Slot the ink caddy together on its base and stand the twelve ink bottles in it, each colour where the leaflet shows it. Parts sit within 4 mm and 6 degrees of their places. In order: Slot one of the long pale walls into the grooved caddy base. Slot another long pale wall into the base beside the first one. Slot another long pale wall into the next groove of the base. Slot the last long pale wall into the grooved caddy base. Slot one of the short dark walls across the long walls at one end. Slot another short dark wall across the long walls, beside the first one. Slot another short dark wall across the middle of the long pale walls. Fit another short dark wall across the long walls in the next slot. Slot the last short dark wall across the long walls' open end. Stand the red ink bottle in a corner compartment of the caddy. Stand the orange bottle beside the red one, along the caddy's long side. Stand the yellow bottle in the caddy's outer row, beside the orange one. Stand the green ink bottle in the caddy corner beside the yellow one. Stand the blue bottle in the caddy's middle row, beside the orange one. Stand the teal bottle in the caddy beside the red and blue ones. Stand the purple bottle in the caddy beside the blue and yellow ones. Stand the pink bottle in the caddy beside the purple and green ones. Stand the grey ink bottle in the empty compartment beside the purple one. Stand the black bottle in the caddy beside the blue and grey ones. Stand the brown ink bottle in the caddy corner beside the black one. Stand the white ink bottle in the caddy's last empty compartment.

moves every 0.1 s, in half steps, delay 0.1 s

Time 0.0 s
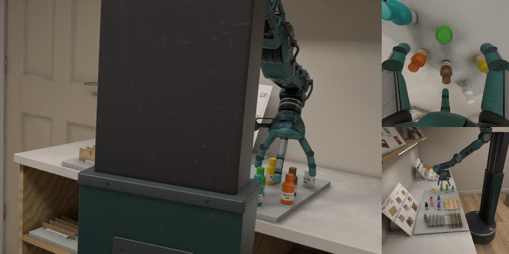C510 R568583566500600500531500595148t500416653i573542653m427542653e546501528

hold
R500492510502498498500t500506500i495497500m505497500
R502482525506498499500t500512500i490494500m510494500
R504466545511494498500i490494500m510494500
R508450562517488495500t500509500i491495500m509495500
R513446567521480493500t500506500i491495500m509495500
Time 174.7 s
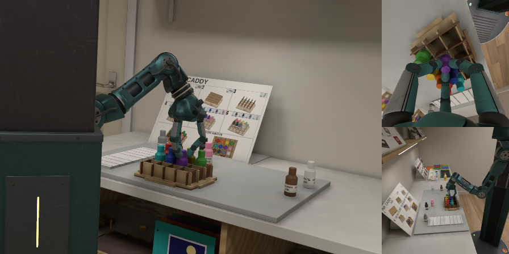C510 R501580586499600501400499505018t500483652i515509652m485509652e439553550

hold
Rt500499500
hold
R500498500t500499501m499501501
Ri501501501
R500494500t500498501m498501501
R500482500
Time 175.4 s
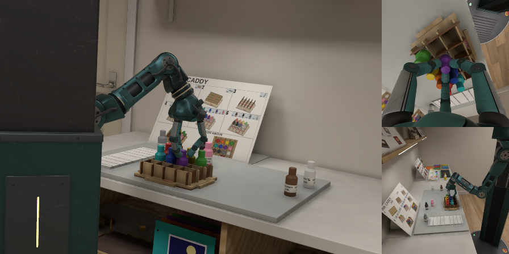C510 R501580586499600501400499505022t500481652i517510652m483510652e439553550

R502466502t500498500i502501500m498501500
R508452515t500498500
R513448533
R524470559
R535496583
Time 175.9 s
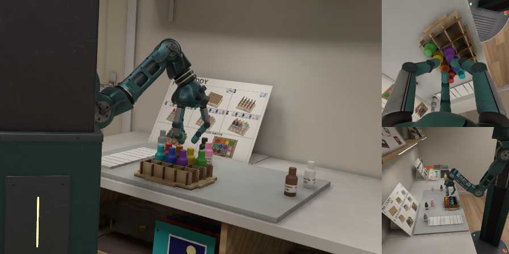C510 R503570591499600501400499505027t500478652i519511652m481511652e443550555

R539510594
R539510596
R537510595500500498500
R537510593
R536510587
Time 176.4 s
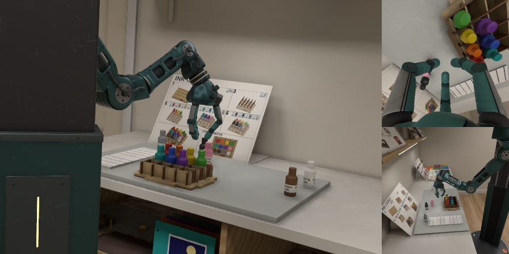C510 R513572615499600500400499505027t500478652i519511652m481511652e453539570

R532510576
R523512555
R513514533
R506510513
hold
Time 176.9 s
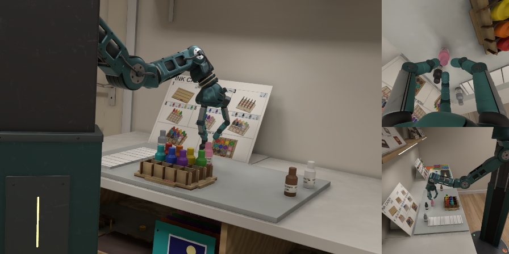C510 R519575630499600500400499505027t500478652i519511652m481511652e459527582

hold
hold
R500500500
hold
hold
R500514500
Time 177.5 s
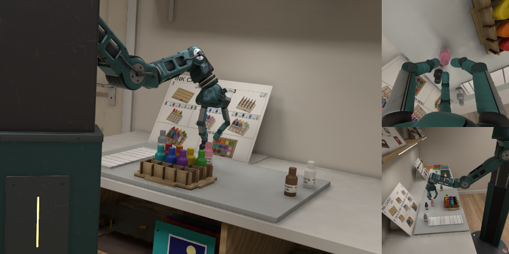C510 R520575630500600501400499505027t500478652i519511652m481511652e459527582

R502528500t500502500i498499500m502499500
R502534500t500504500i496498500m504498500
R502530500t500504500
R500518500t500504500i496498500m504498500
Rt500504500i496498500m504498500
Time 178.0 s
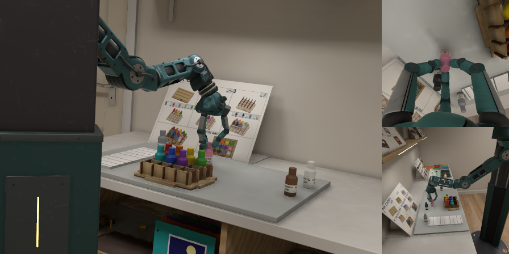C510 R520582630499600501400499505020t500482652i516509652m484509652e459527581

Rt500504500i496498500m504498500
Rt500500499i499499499m501499499
Rt500512493i484491490m516491490
Rt500524485i470483477m529483477
Rt500531480i463479467m537479467
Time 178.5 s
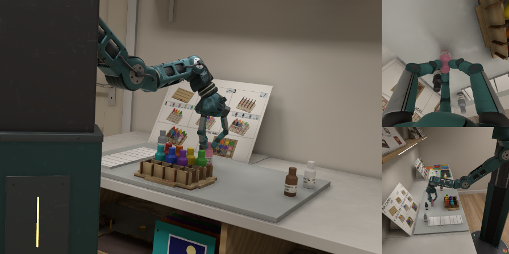C510 R520582630499600501400499505015t500484651i513508652m487508652e459528581

hold
Rm535480469
hold
R500498500
R500482500
R500462500
R500438498
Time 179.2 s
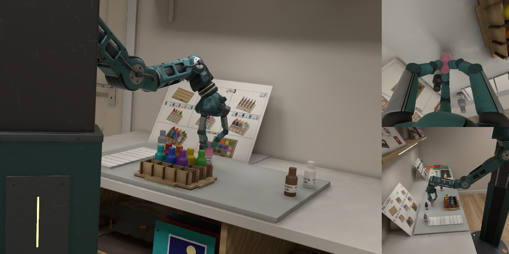C510 R520581630499600501400499505013t500485651i512507651m488507651e459528581

R499420494
R495416471
R489424445
R481448420
R478468405
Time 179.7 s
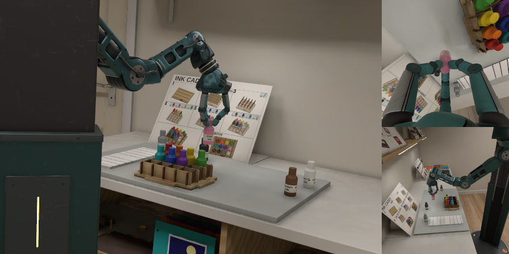C510 R519562625500600501400500505013t500485651i512507651m488507651e460529580

R477482397498500502500
R477484397
R477484397
R479486397
R480502401
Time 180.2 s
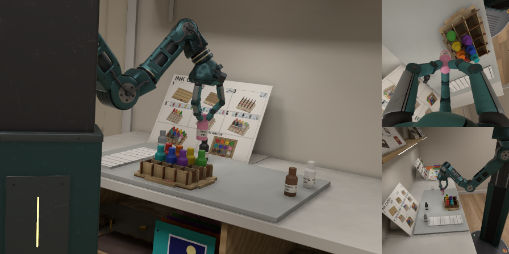C510 R513556599500600501400500505013t500485651i512507651m488507651e456540566

R481522411
R487550443
R494568477
R498564498
R500544502
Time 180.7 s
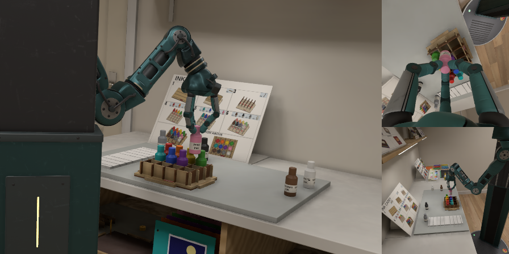C510 R509564581499600501400499505013t500485651i512507651m488507651e449548554

R500522500
hold
R500500500
hold
hold
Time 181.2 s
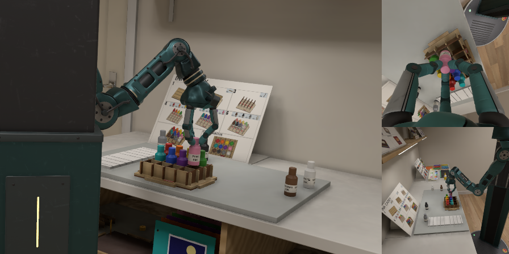C510 R509570581499600500400499505013t500485651i512507651m488507651e446550552

hold
hold
hold
R500504500
R500510502500500498500
R500518502
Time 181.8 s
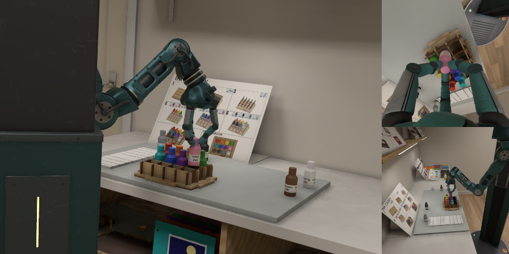C510 R509570581500600500400500505013t500485651i512507651m488507651e446550552

R500524500
R498532500
R498534500t500530480i465479469m534479470
R500528500
R500522500
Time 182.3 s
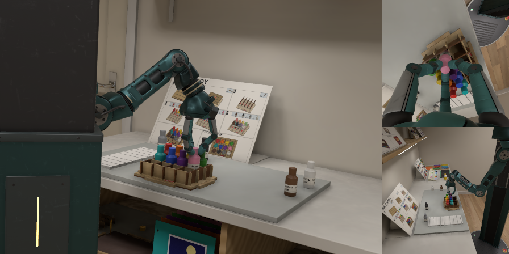C510 R509578581500600500400500505013t500485651i512507651m488507651e443551550

R500514500
R500508500
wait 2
Rt500523486i472483478m527483479
Rt500508496i490493494m510494494
Rt500499500i500500501m500500501
Rt500499500i501501500m499500500
Rt500499500i501501500m499501500
